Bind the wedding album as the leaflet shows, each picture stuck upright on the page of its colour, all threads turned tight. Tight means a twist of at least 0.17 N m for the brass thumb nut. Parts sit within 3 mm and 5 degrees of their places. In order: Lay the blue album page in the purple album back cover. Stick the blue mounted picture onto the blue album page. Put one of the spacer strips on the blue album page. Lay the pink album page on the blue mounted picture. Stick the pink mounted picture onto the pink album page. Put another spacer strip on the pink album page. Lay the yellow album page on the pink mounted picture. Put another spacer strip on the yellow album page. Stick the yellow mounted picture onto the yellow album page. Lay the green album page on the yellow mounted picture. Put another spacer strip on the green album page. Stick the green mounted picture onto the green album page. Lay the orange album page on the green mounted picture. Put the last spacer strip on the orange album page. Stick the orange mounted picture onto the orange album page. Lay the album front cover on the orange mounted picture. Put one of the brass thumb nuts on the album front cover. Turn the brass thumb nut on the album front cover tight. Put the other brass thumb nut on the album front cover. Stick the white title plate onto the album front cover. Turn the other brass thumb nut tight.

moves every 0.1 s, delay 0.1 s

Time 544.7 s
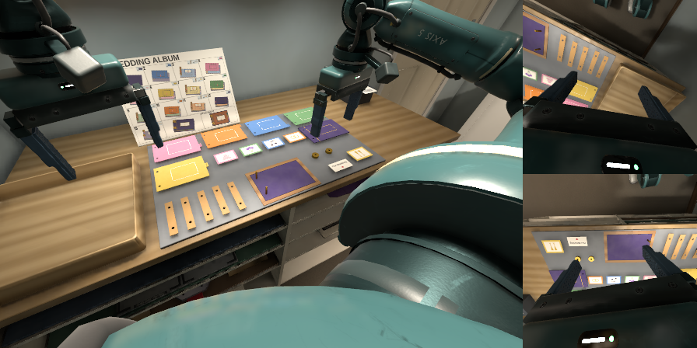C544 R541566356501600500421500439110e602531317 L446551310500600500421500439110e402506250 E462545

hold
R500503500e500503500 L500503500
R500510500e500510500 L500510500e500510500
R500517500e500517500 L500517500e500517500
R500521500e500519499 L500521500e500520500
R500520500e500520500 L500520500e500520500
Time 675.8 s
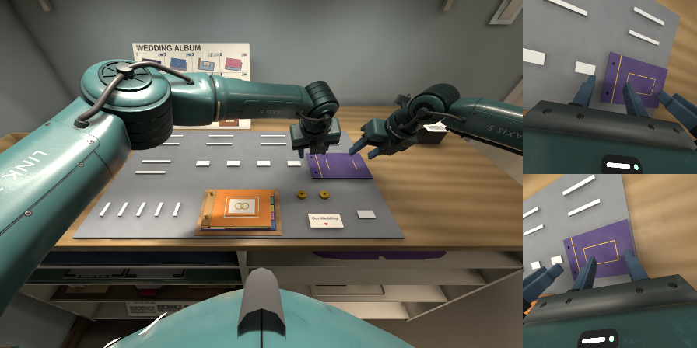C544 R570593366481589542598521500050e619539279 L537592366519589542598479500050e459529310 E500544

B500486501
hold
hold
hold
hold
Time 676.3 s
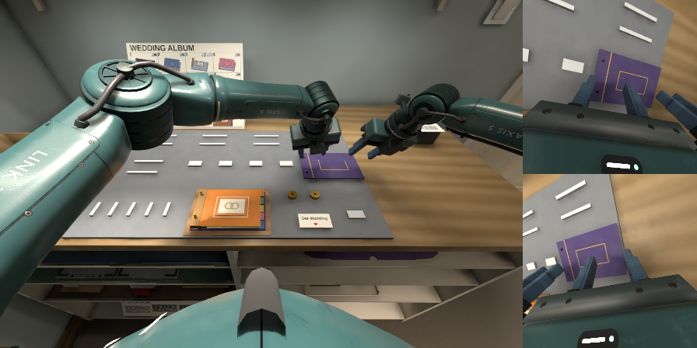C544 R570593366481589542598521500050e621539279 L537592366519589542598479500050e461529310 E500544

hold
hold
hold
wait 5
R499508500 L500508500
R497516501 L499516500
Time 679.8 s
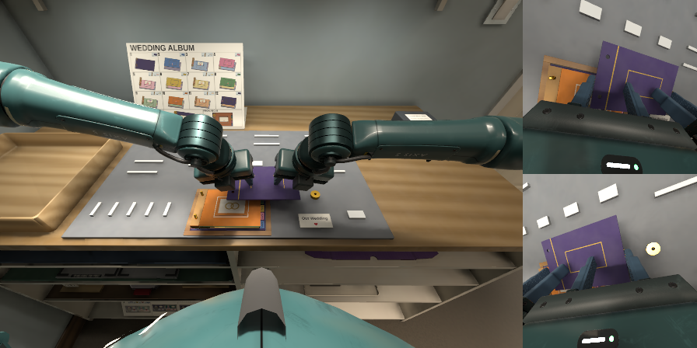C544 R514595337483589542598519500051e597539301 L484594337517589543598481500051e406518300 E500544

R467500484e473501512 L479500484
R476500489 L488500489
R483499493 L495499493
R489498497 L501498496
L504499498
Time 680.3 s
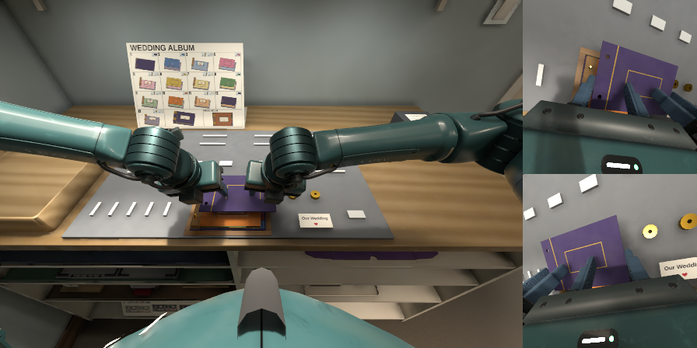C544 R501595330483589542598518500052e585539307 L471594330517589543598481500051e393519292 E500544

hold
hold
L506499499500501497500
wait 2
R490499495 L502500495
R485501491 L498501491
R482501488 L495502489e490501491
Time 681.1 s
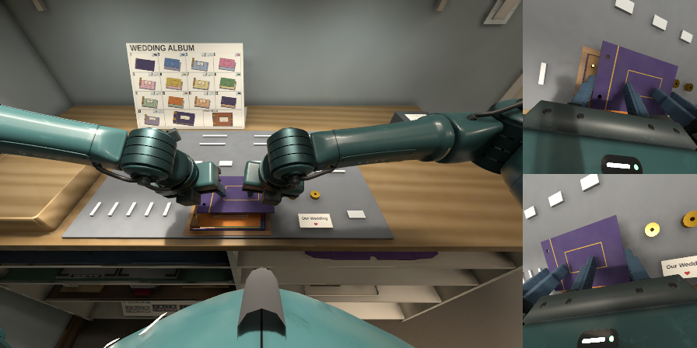C544 R500596329483589542598519500052e584539308 L470594329517589543598481501051e391519291 E500544

R482502488 L495502489500502498500
R486503491500500503500 L498503492
R490504495 L502504495
R493504498 L505504498
R494503499 L506504499
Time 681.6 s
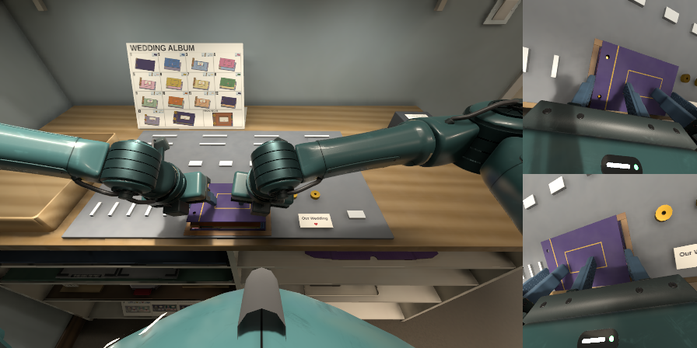C544 R495598325484589542598519499052e579541309 L465596325517589542598482500051e387520287 E500544

R494503499 L506504499
R494502499 L506503499
hold
R494499500
hold
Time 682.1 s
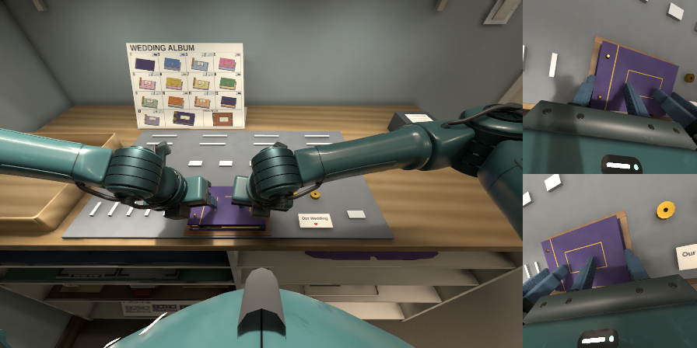C544 R495600325483589542598519499052e579542309 L465598325517589542598482500051e388521288 E500544

hold
R496499499 L504499499
R498500499 L502500499
R500500500 L499500500
R503499500 L497500500
R505499500 L496500499
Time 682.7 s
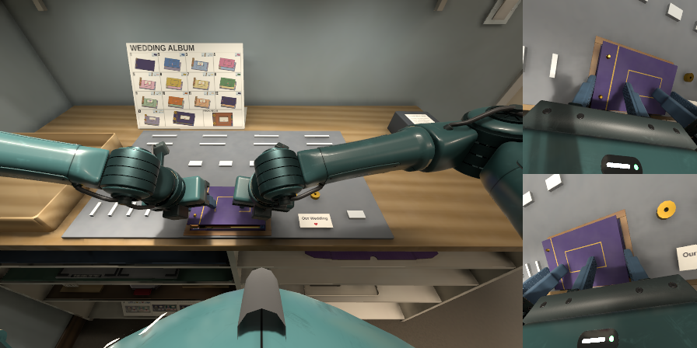C544 R496600325482589542598520500050e580542309 L465598325518589542598480499050e386522287 E500544

R504499500 L496499500
R503494500500499500500 L497493500
R504488501500497499500 L497487500
R510484504499488496500 L487484500e487493482
R517485506497478493500 L473485500e476505469
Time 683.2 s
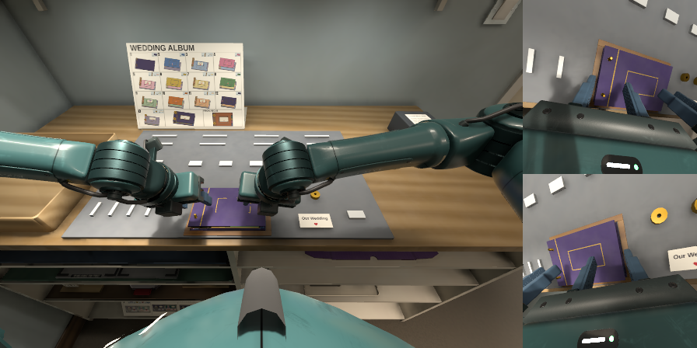C544 R498596325480589541598519504050e583541308 L462595325519589542598479499050e384521284 E500544

R524492508496470490500 L460491499e468518457
R528500510496465489486 L452498499e467525449
R530503510496464489500 L449500500499500500500e474527448
R531504510496464488500 L450501500
R531503510496463488500 L456500500
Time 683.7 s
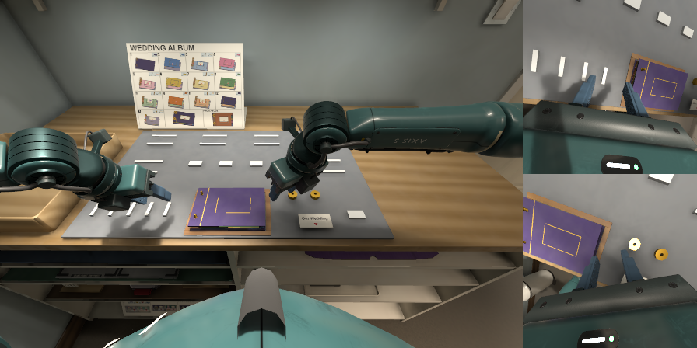C544 R513594330479596521580504560036e596535302 L438591325520589542598479499050e369531260 E500544

R532503510496463488500 L464500500
R532503510496464488500 L476500500
R531502510496465489500e502494498 L486500500
R527502509497469490500 L493500500
R522502507498475492500 L498500500
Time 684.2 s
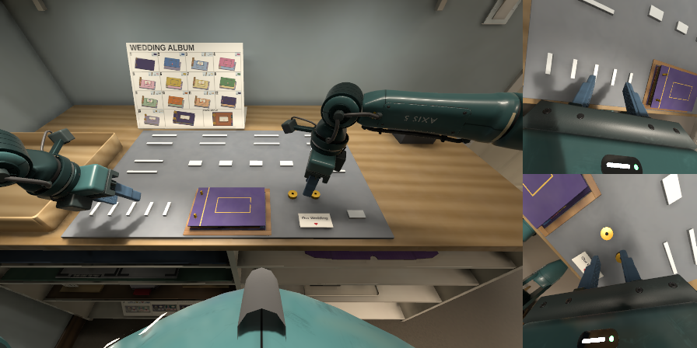C544 R530595336493600503525499597036e600533299 L423591325519589542598479499050e365538244 E500544

R515501505498483495500
R509501503499490497500
R504501501500495498500
hold
hold
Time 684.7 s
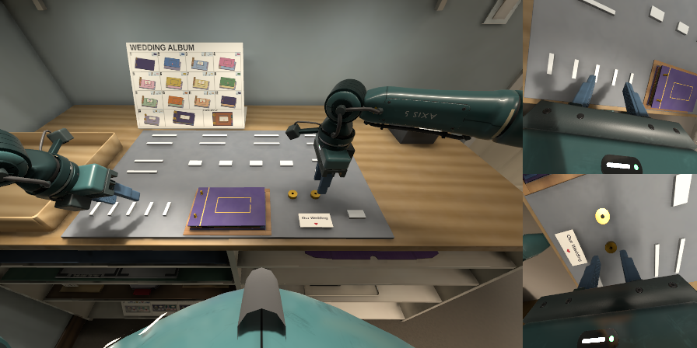C544 R536596337500600500502500600036e600533299 L423591325519589542598479499050e365539244 E500544

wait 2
R499507501
R498514502
R498518502
R498519502
R499516501
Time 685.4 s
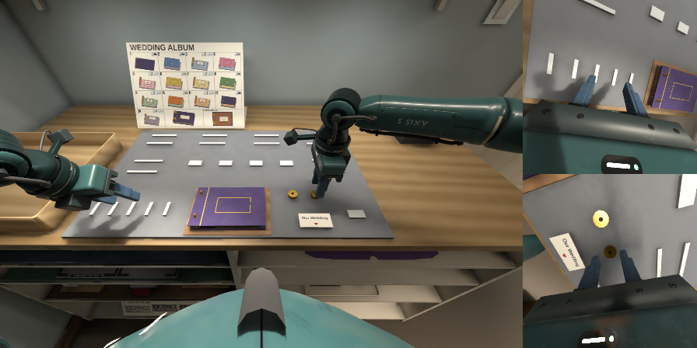C544 R535601338500600500501500600036e599535300 L423591325519589542598479499050e365539244 E500544

R500512500
R500507500
hold
hold
R500500500500500500482
hold
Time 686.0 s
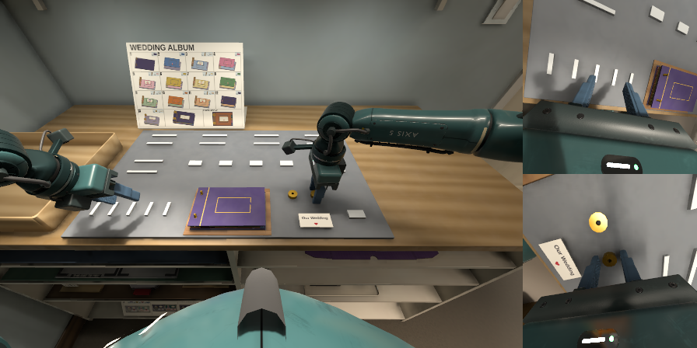C544 R535606338500600500502500600036e599538300 L423591325519589542598479499050e365539244 E500544

hold
hold
hold
hold
R500494500
R499486500500499500500
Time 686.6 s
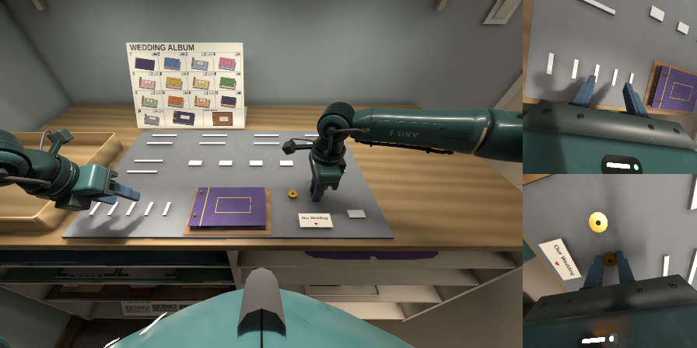C544 R535606338500600500502500600024e599538300 L423591325519589542598479499050e365539244 E500544

R495477500500495500500
R488473499500488500500
R472480500500475500500
R458491500499462499500
R452497500500456499500
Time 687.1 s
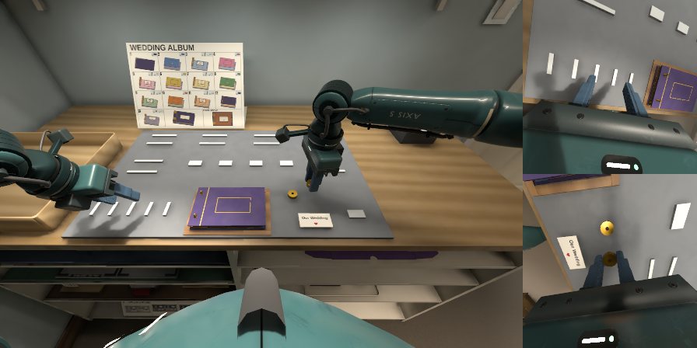C544 R529596338499600500480500598024e594534302 L423591325519589542598479499050e365539244 E500544

R451500499501454501500e460499516
R450501499500454501500
R450500500500454500500
R450501500500454501500
R451500500501454501500
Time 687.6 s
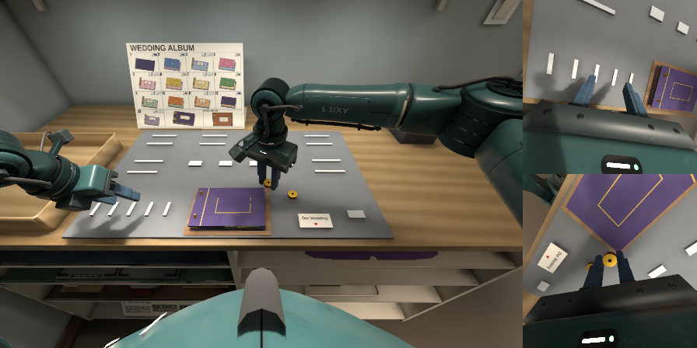C544 R501596338501600499412501547024e571534311 L423591325519589542598479499050e365539244 E500544

R451500499501453501500
R451501499501453501500
R451501500501454500500
R453500500501456500500
R460500500500462501500
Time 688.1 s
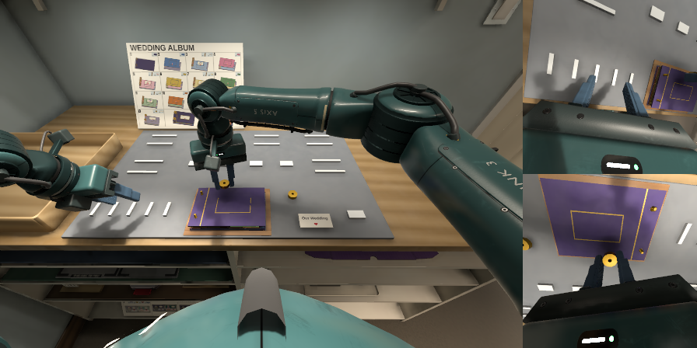C544 R474596338500600500408500461024e544537312 L423591325519589542598479499050e365539244 E500544

R468501500500470501500
R479501500501479500500
R488500500501487500500
R495499501
R499500501500499501500
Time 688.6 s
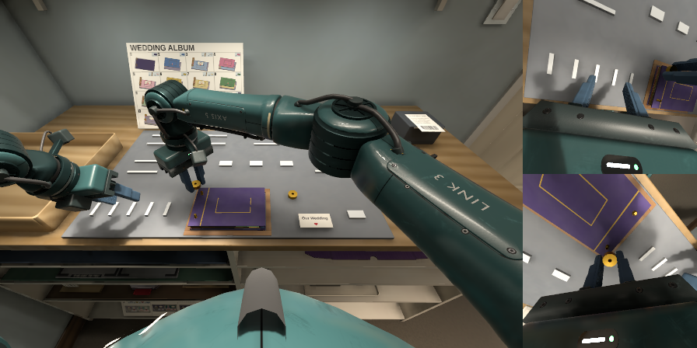C544 R458596338500600500439500421024e526538307 L423591325519589542598479499050e365539244 E500544

hold
R500500500500500500500
hold
hold
hold
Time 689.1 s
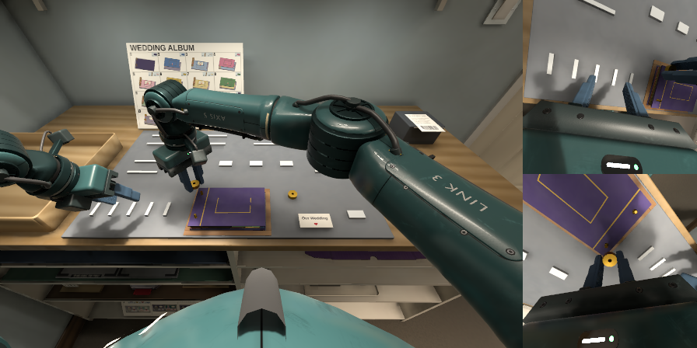C544 R458596338500600500440500420024e526538306 L423591325519589542598479499050e365539244 E500544

R505501497
R510504495
R510505496
R505506497
R502506499
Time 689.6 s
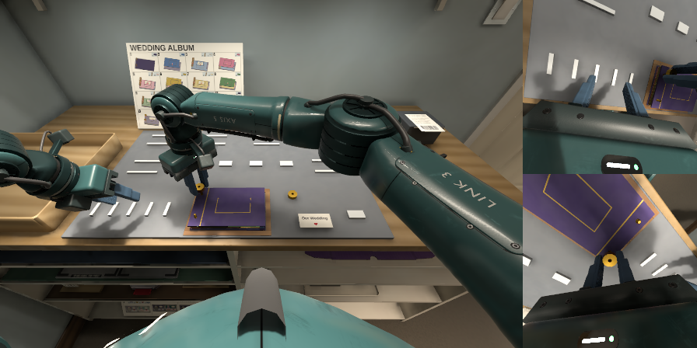C544 R461598336500600500440500420024e530539308 L423591325519589542598479499050e365539244 E500544

R501505500
R501506500
R500507500
hold
R501507500
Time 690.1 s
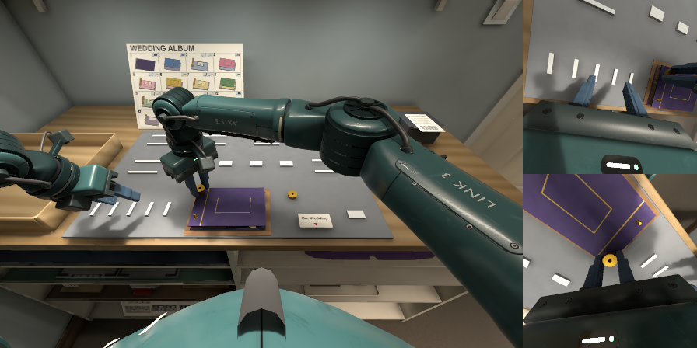C544 R461599337499600500440500420024e531539309 L423591325519589542598479499050e365539244 E500544

hold
hold
R501502500
R500498500
R498493502
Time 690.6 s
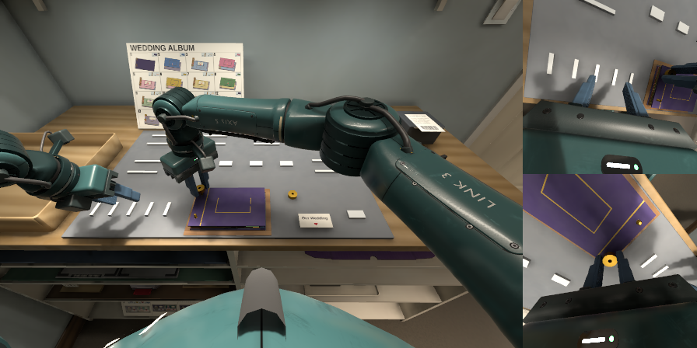C544 R461598336500600500440500420024e531539308 L423591325519589542598479499050e365539244 E500544

R494490504
R493494505 L500500500
R495499504
R497500503
R499500501
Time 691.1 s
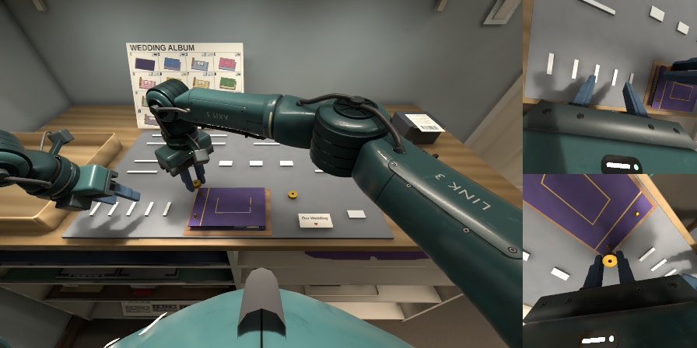C544 R459596338500600500440500420024e527538307 L423591325519589542598479499050e365539244 E500544

hold
hold
hold
R505502497
R509504494
R508505495
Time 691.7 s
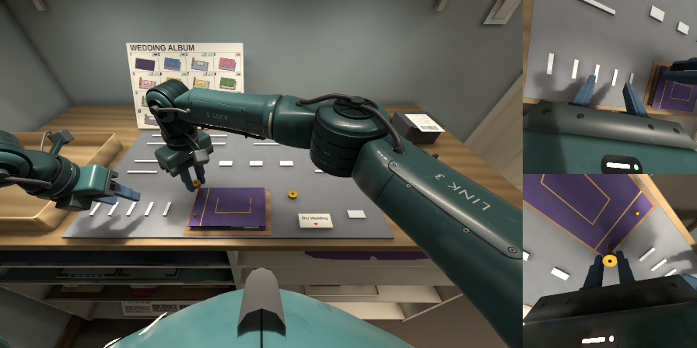C544 R459596338500600500440500420024e528538307 L423591325519589542598479499050e365539244 E500544

R504506497
R501506498
R501505499
R501504500
R500503500
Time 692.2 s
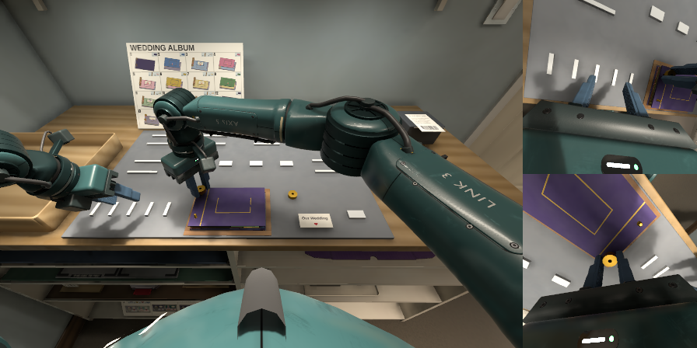C544 R462599336500600500440500420024e531540309 L423591325519589542598479499050e365539244 E500544

R500502500
hold
hold
R500501500500524499500
R500502500500549499500
R500502501500557500500
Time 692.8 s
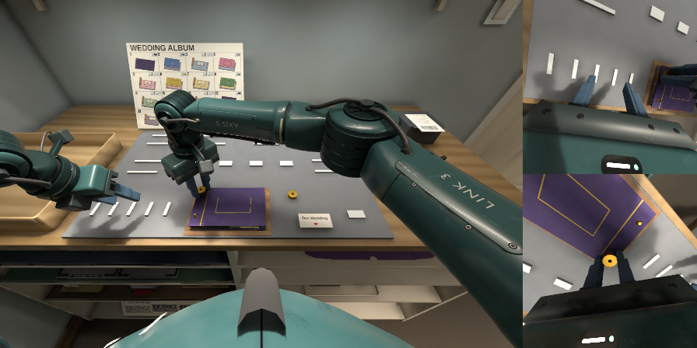C544 R461600336500600500429500430024e531540309 L423591325519589542598479499050e365539244 E500544

R500503500499558500500
R501503500499558500500
R500503500499558499500
R500502500499557499500
R500502500500557500500
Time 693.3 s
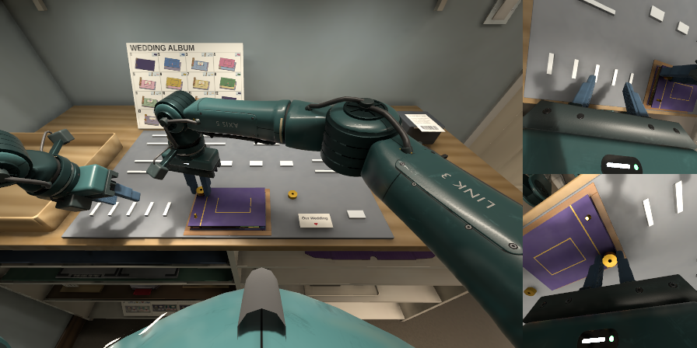C544 R461600336500600500405500532024e531540309 L423591325519589542598479499050e365539244 E500544

R501502500500558500500
R501502500499558499500
R501502500499558499500
R501502500500558499500
R501502500500558499500
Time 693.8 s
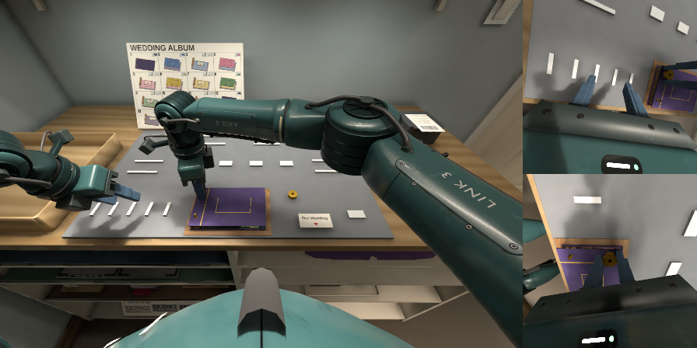C544 R461600336500600500486500599024e531539309 L423591325519589542598479499050e365539244 E500544

R501502500499558500500
R501502500499557500500
R500502500499557499500
R500502500499558499500
R500502500499558500500
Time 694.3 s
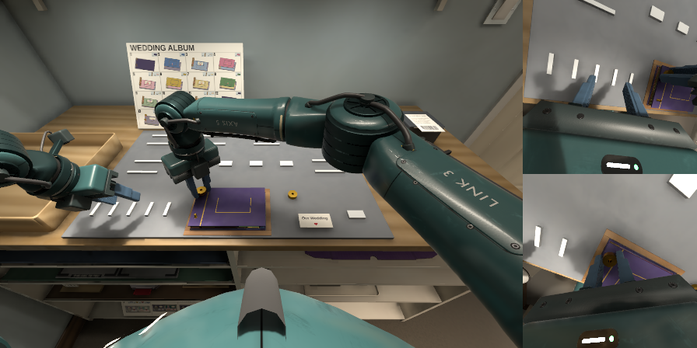C544 R461600336500600500582500557024e531538308 L423591325519589542598479499050e365539244 E500544

R500502500499558500500
R500502500499558499500
R500502500500558499500
R500502500500557500500
R500502500499557500500
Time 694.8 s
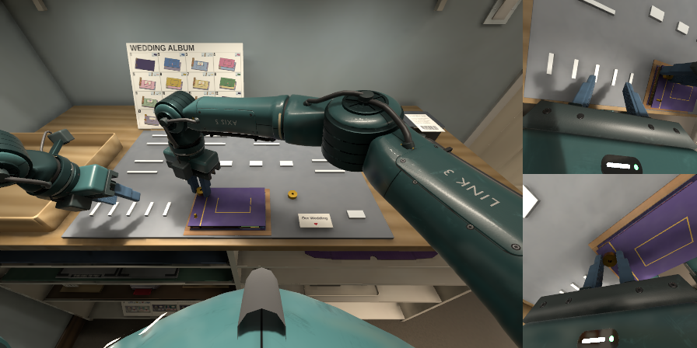C544 R462600336500600500587500451024e531537308 L423591325519589542598479499050e365539244 E500544

R500502500499558500500e499493499
R500502500500558499500
R499501500499554499500
R499501500499533500500
R499501500500511500500
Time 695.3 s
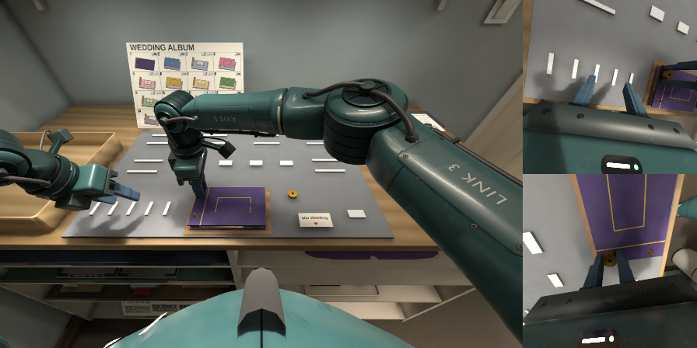C544 R462600336500600500498500400024e530534308 L423591325519589542598479499050e365539244 E500544

hold
hold
R499501500500496500510
R500501500500489500507
R500501500500470501500
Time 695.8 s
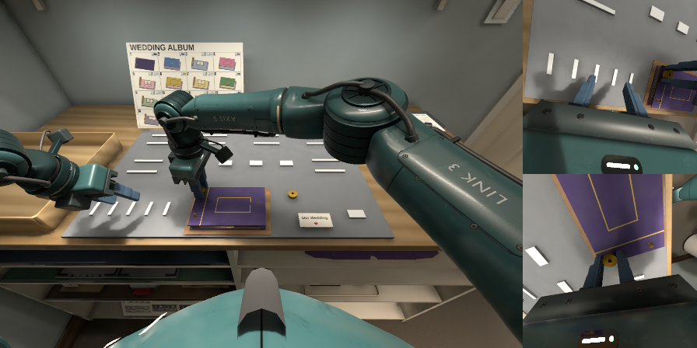C544 R462600336500600500490500400025e530533308 L423591325519589542598479499050e365539244 E500544

R500500500500451501500
R500500500501444500500
R500500500501443500500
R500500500500443500500
R500499500500443500500
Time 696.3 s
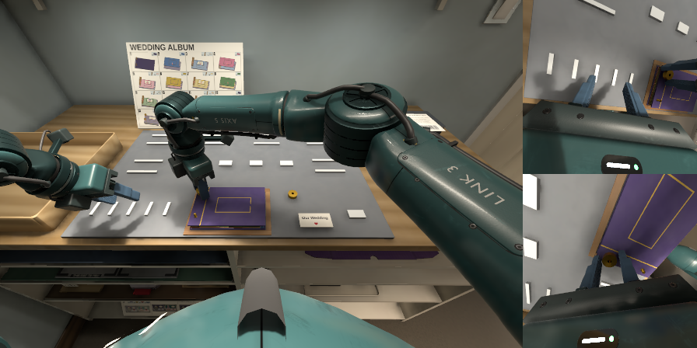C544 R462600336500600500569500428031e531535308 L423591325519589542598479499050e365539244 E500544

R500500500500443501500
R500500500501442501500
R500500500501442500500
R500500500500443500500
R500500500500443500500
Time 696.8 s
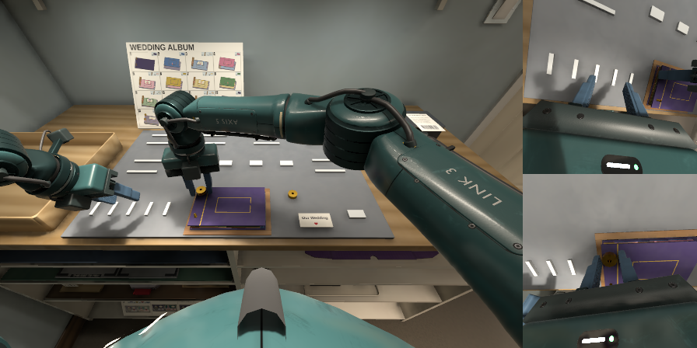C544 R462600336500600500596500529031e531537308 L423591325519589542598479499050e365539244 E500544

R500500501501443501500
R500500500500442501500
R500500500500442500500
R500501500501443500500
R500501500500443501500
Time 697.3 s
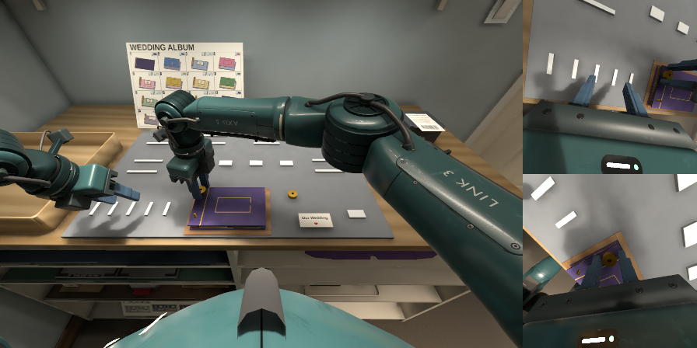C544 R462600336500600500517500599031e531538308 L423591325519589542598479499050e365539244 E500544

R500500500500443501500
R500500500501443500500
R500500500501443500500
R500500500500443500500
R500500500500442500500
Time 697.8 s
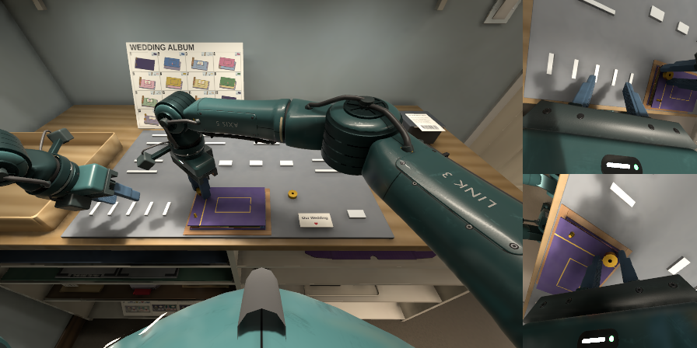C544 R462600336500600500420500560031e531539309 L423591325519589542598479499050e365539244 E500544

R500500500500442500500
R500500500500443500500
R500500500500443501486
R500500500500443501500
R500500500500451500500
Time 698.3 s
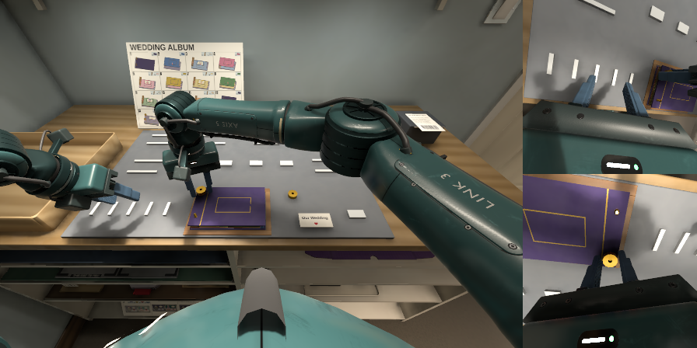C544 R462600336500600500411500455026e531540309 L423591325519589542598479499050e365539244 E500544

R500500500500492500500
R500500500500535500500
R500500500500555499500
R500500500500559499500
R500500500500558500500
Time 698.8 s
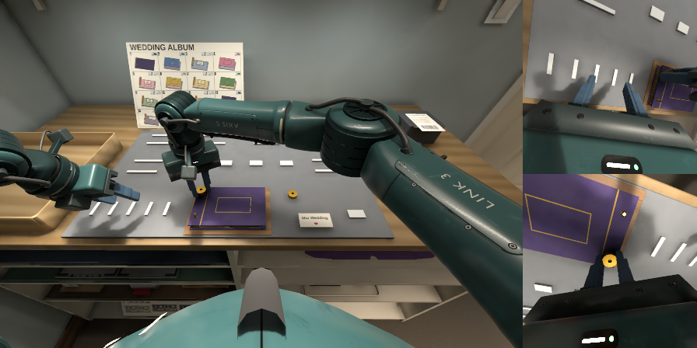C544 R462600336500600500407500462023e531540308 L423591325519589542598479499050e365539244 E500544

R500500500500558500500
R500500500499558499500
R500500500499558500500
R500500500500558500500
R500500500500559499500
